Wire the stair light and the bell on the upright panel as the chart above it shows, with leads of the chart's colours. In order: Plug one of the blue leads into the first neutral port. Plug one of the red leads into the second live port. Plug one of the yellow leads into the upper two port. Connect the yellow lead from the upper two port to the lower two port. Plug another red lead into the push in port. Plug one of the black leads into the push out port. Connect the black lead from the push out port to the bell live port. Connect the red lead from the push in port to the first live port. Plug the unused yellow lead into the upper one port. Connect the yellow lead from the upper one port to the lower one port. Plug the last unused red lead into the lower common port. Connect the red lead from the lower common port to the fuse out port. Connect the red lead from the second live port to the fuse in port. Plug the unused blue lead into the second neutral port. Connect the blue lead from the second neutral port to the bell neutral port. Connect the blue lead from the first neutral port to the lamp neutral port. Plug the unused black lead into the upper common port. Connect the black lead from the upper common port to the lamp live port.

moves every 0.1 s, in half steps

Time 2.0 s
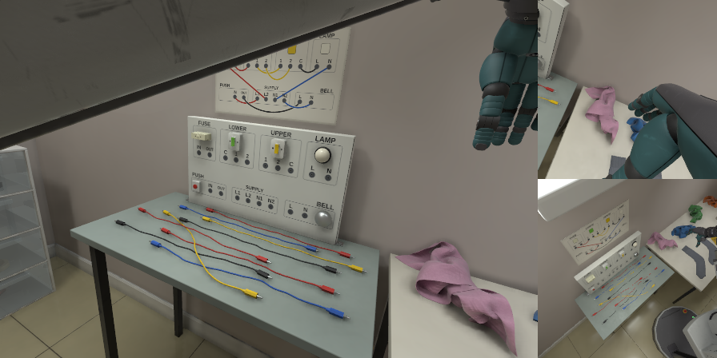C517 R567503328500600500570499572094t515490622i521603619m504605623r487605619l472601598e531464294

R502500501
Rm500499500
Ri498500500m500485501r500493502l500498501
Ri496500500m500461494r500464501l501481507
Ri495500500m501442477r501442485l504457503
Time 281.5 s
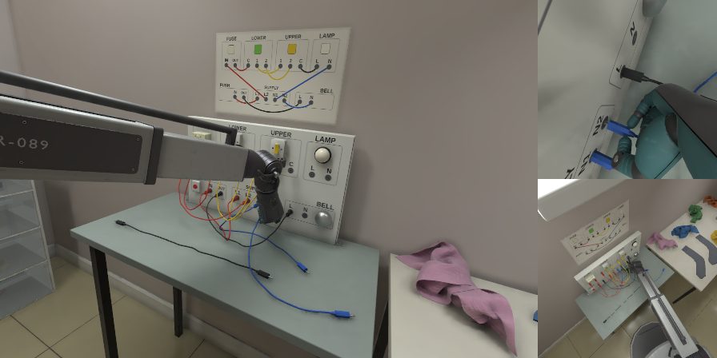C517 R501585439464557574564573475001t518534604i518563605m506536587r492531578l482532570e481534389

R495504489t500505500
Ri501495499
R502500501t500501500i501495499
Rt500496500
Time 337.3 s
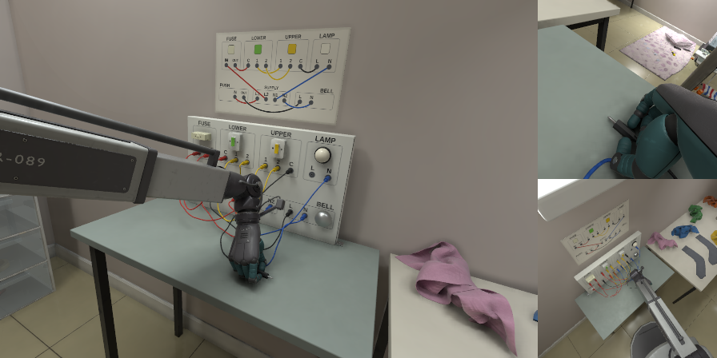C517 R501603380533594504478512403002t518532604i519561602m506536587r491531578l481532570e471547388

Rt500502500i500498502
Rt500502500i500497502
Rt499499500i499501502
Rt500504498i500497500m500499498r500499498l501500499
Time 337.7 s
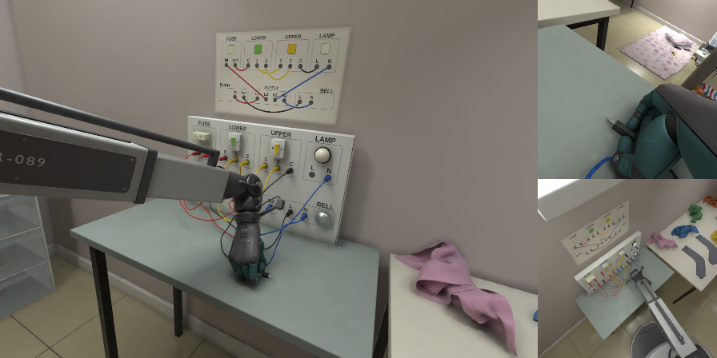C517 R501603380533594505478512403000t518533604i519558602m506536587r491531578l481532570e471547388

Rt500507497i501495498m500498496r500499496l502499496
R502508501t500509497i501494498m500498496
Ri501494498m500498496r500499496l502500496
Rt500507497i501493498m500498496r500499496l502500496
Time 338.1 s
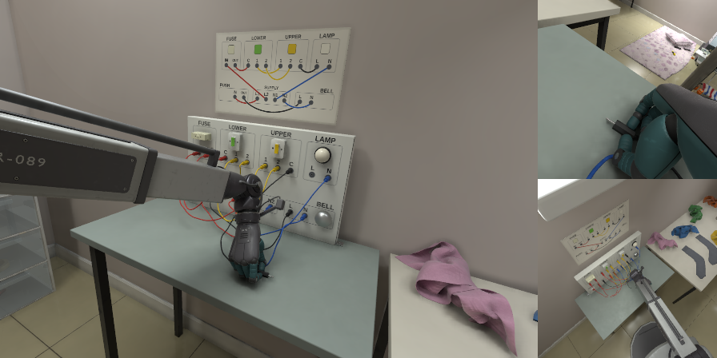C517 R501603380533594505478512403000t518536603i519558602m506534582r492530574l483531566e471547388

Rm500498496r500499496l501500496
hold
R502506501t500505498i501496499m501500500r500500499l501500501
R502504501t499501500i499500501m500501503r500501503l500501505
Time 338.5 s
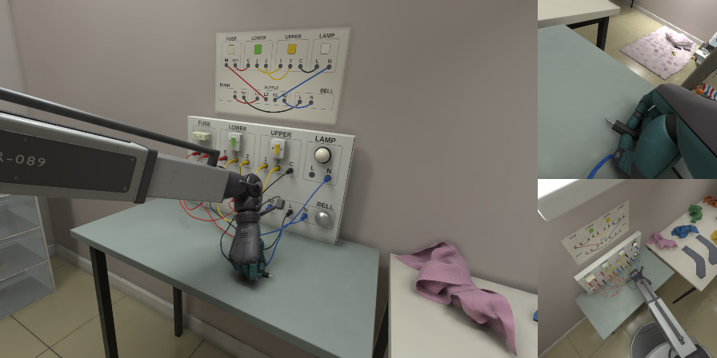C517 R501603380533594505478512403000t518536604i520558603m507533580r492529572l484531563e471547388

R502504499500498492500t499498501i499504502m500501504r499502505l499501505
R502504499498498484500t500497501m499503507l499501504
R502506499495498476500t500497500i499504502m500501503r500501503
R502508499495498474500t500502499i500501501m500502503l500501504
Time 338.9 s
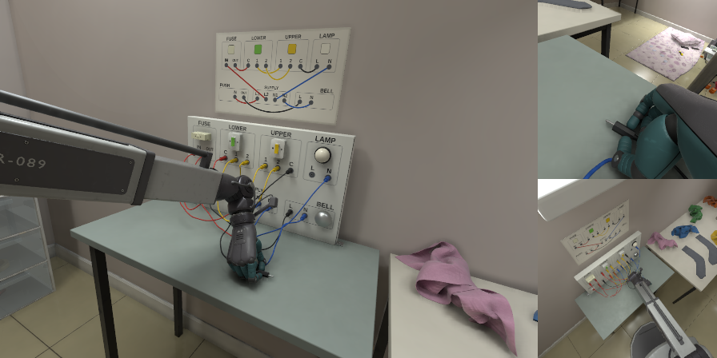C517 R501603380545589503481513403000t518533604i519559602m506535585r491531577l482532568e467549388

R502510499497500482500t500506498i500497500m500501499r500499499l500500502
Rt501510496i501494498m500499497r500499496l501499497
Rt501510495i501493497m500498496r500499496
Rm500498496r500499496
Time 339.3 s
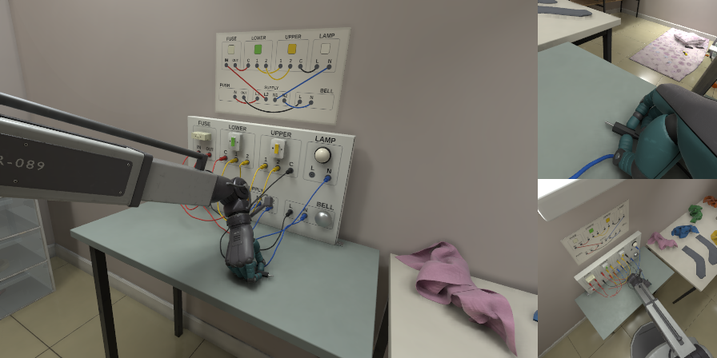C517 R501603380549587502482512402000t518536604i519558603m507534583r491530575l483531566e464550389

Rm500498496r500499496l501500496
R505510503m500499496r500499496
Rm500499496r500499496l501500496
Rm500499496r501499496l501500496
Rm500499496r501499496l501500496
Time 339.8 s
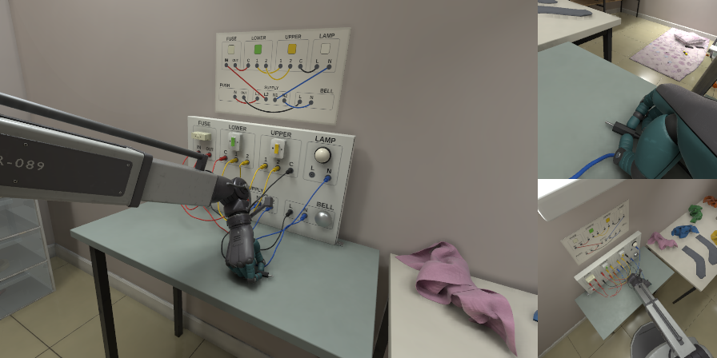C517 R501603380550587502482512402000t518537603i519559602m507532576r492529569l484531559e464550389

Rm500499496r500499496
R502508501m500499496r500499496l500500498
R502502499500500500500
R502496499m500500497r500500497
R501488498
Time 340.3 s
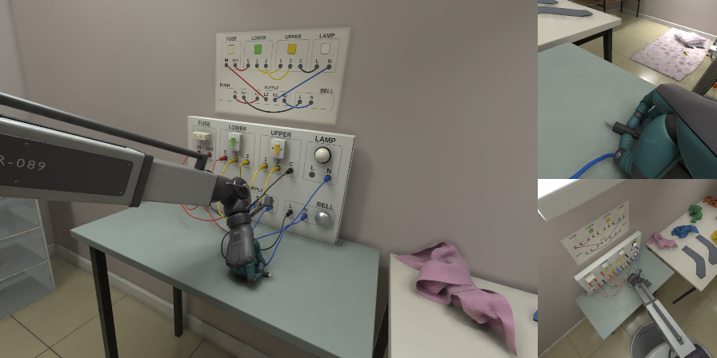C517 R501602380550587502482512402000t518537604i519559603m507531572r492528566l484531557e464550389

R501482498t500506497i501495498m500501498r500501497
R501476496500498500500t500503499i500497499r500501498
R500470494500494500500m500501501l500500502
R502462493502486499500m500501502r500501499l500500503
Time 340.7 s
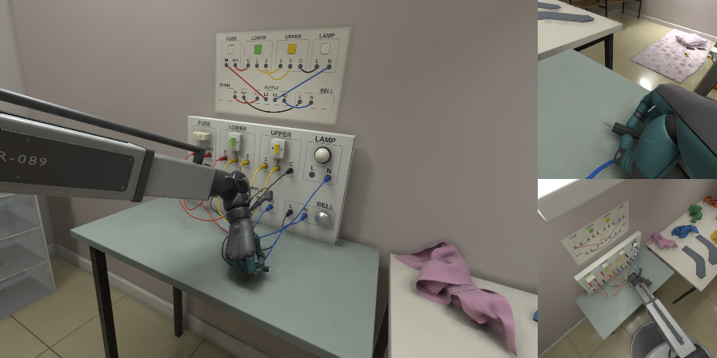C517 R501597379550587503484513402000t517537604i519560604m507532570r492529565l483531557e463545387

R507454494501478498500i501496498m500501503r500501500
R510446497501470496500
R511442503503466497500
R515442508503466497500t501505498i501495498
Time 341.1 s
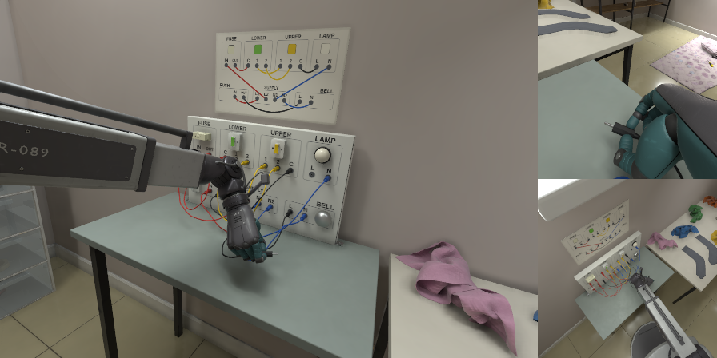C517 R503586379549586515505514401000t517536604i519560604m507533573r492529566l483531559e458535380

R518444512503464495500t501504498i501496498
R520446517503464495500t501505498r499500498
R520448519503464495500t501506497i501495497m500500499r499500497l501500500
R521450523503464495500t501507497i501494497m500500498l501500499
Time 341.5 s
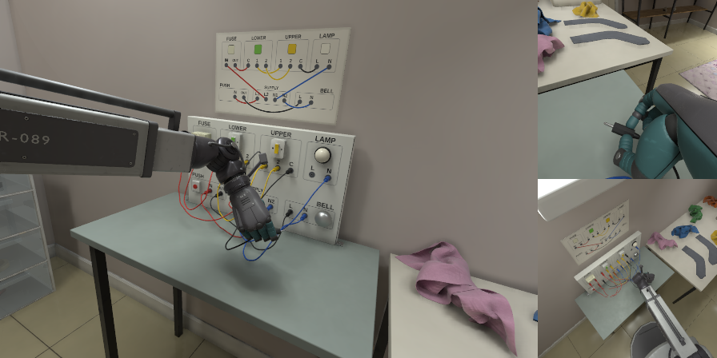C517 R506573383546584529532515406000t517536604i519559604m507533573r492529566l483531558e456525375

R524454526503464495500t501507496i501493496m500499497r500500497
R525456528503464495500t501508496
R525458530503466495500i501492496
R526458534503464497500
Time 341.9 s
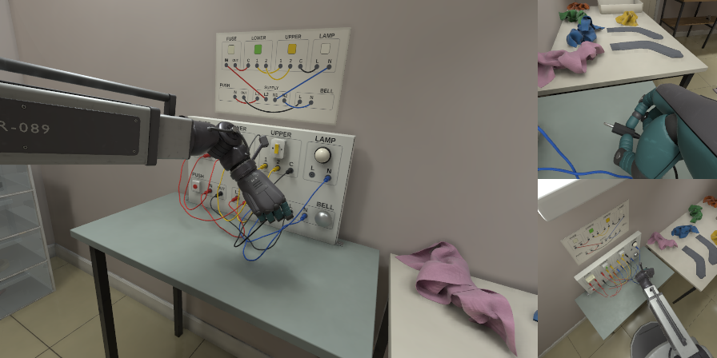C517 R511563390539582542556515418000t517537604i520559604m507532570r492529565l483531557e457518371

R530462539503464497500
R530466541503464495500
R532468545505464495500
R533472551505464496500
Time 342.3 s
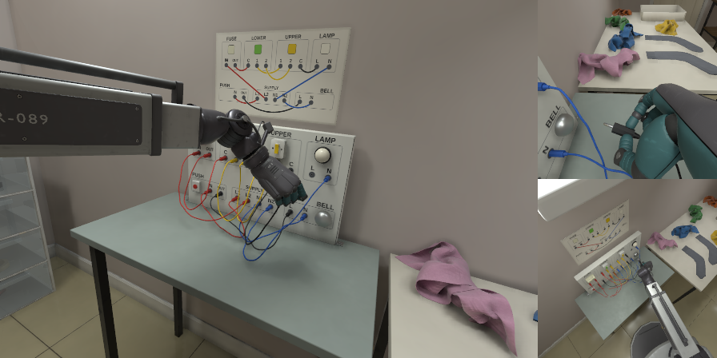C517 R517555399528580553576515437000t517537604i520559604m507532570r492529565l483531557e462512371

R536476554503464497500
R540480559503468497500
R540486566503472497500
R537496564
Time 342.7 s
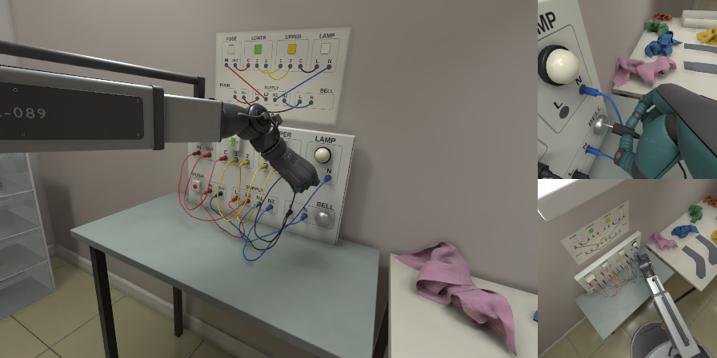C517 R524550413516579559590514458000t517537604i520559604m507532570r492529565l483531557e472510375

R532502555502494499500
R525504543i500494496
R517504530t501505498i500496498
R508504514t501504498i500497498m500500501l500500501
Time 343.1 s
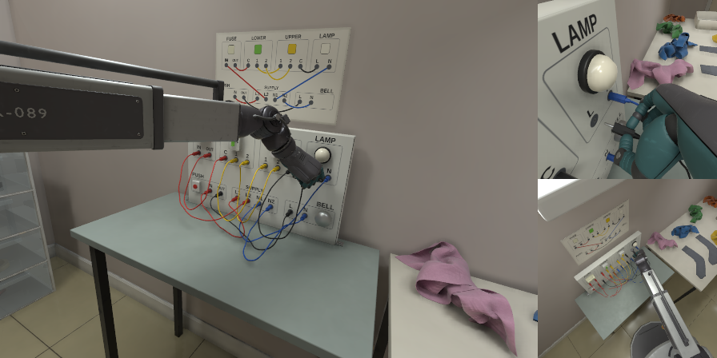C517 R530551422514579560591514460000t517537604i519559604m507532570r492529565l483531557e478510383

Rm500501502r500500499l500500502
R500500500m500501503r499500500l501500503
hold
hold
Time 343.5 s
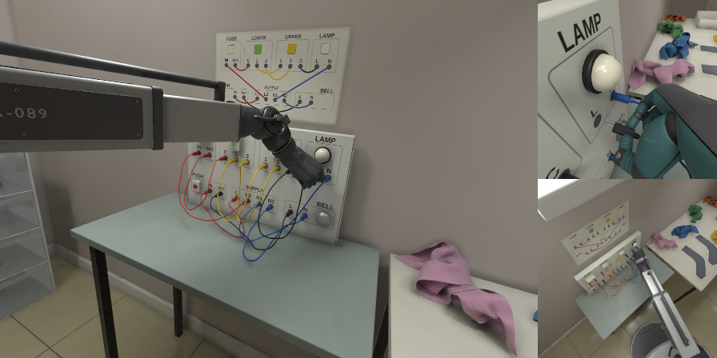C517 R530551423515578560591514460000t517537604i519560604m507533573r492529566l483531558e478510384

R503502503500504500500
R505502509498506501500
R505502511498504501500
R505502511
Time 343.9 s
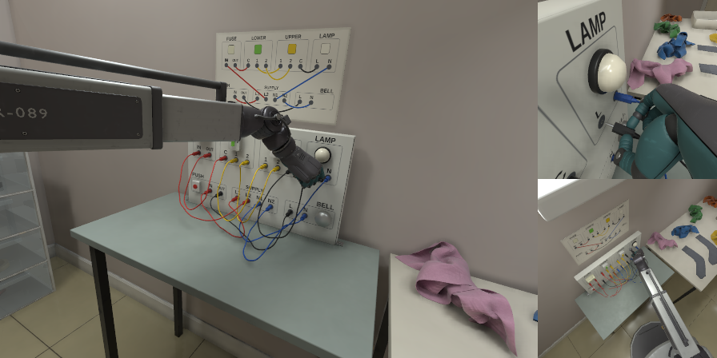C517 R530551425516579559590514458000t517537604i519560604m507533573r492529566l483531559e478510386

R505502509
R506500507
R505500505
R503500503
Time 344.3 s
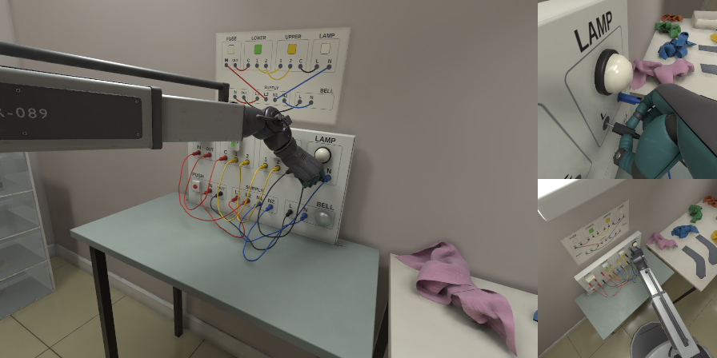C517 R531551426516579559590514458000t517537604i519560604m507533573r492529566l483531559e479510388

hold
hold
hold
R502496501t501506497i501494497m500500501r500500499
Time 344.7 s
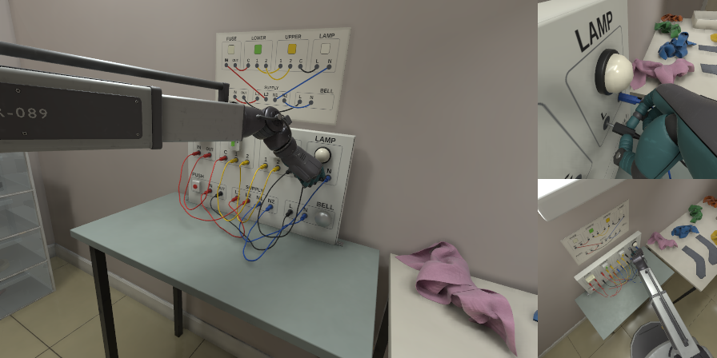C517 R531551426516579559590514458000t517537604i519560604m507533573r492529566l483531559e479510388

R502494501t501508496i501492496m500500499r500500498l501500501
R502492501t502509495i502491495m500500498l501500500
R505492503t502511494i502490494r500500497l500500499
R506496507t502512493i503488493m500500498
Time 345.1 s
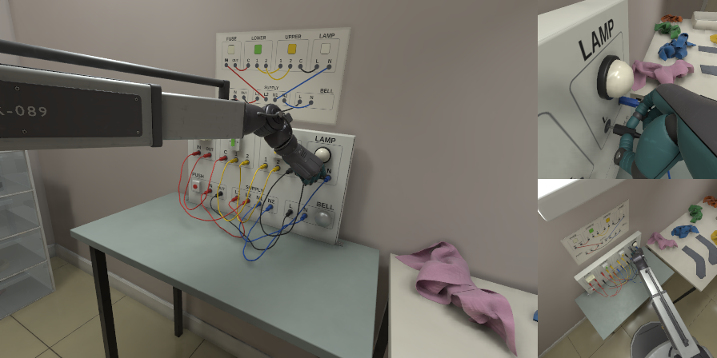C517 R531550426516579559589514457000t517537604i519559604m507533571r492529565l483531558e480509388

R507500510t502514492i503487492
R505500511t502516491i503486491l501500500
Rt503517489i503484489
hold
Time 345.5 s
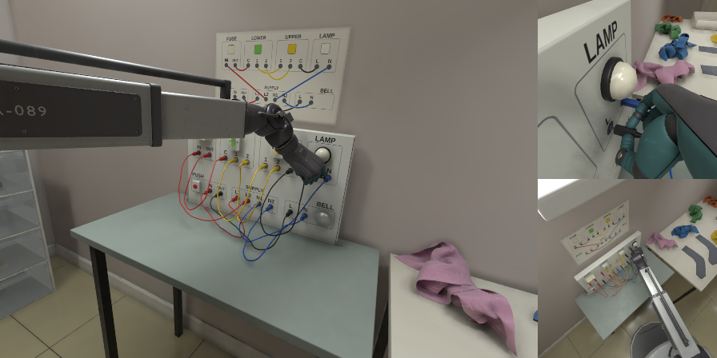C517 R532549427516579559589514457000t516538603i520559603m507533570r492529564l483531557e480509389

hold
hold
R501500504500500500500
Rt504515490i502486491
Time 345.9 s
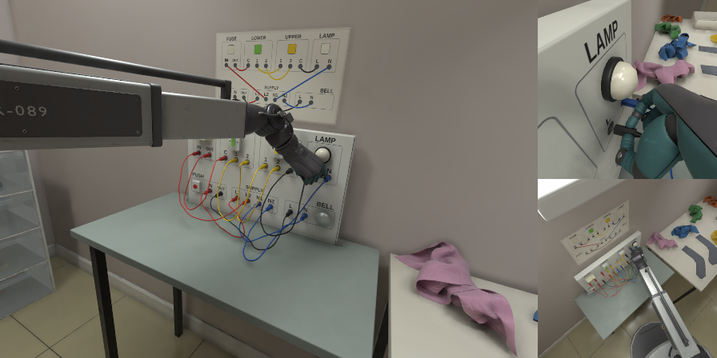C517 R532550427516579559589514457000t516538604i520559603m507533570r492529564l483531557e480509389

R502500506t503509495i501491495m500500506r499500503l501500504
Rt501500499i499500500m500501511r499501506l500501507
Rt501496501i499503502m499502513r499502512l499502512
R501502502t501496501i498504502m499503511
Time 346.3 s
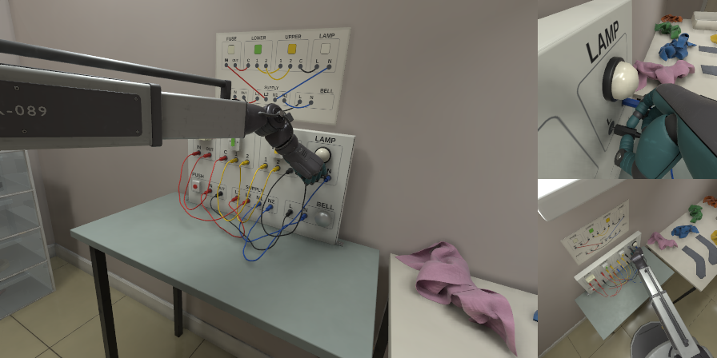C517 R532549428516579559589514457000t517535604i519561604m506534582r491530573l482531565e480509389

R499504498t502496500r500502508l500501507
R497506490t501498500r500501503l501501504
R495506483l501500502
R495506481t500504500i501496499m500501501
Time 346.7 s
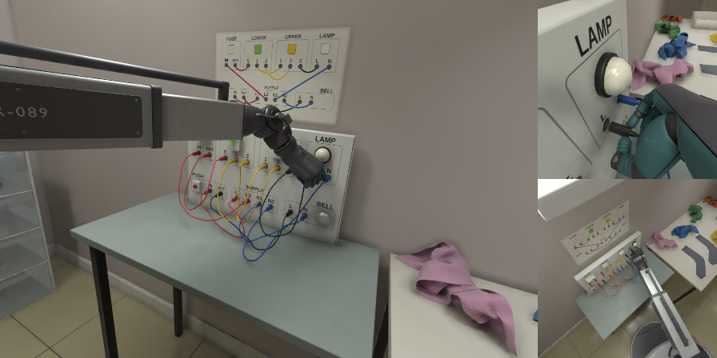C517 R531551425516579559589514457002t518533604i518563605m506536586r491532579l482532570e479510388

R496506485t500505500i501495499
R500506492i501495499
Ri501495499
Ri500495499
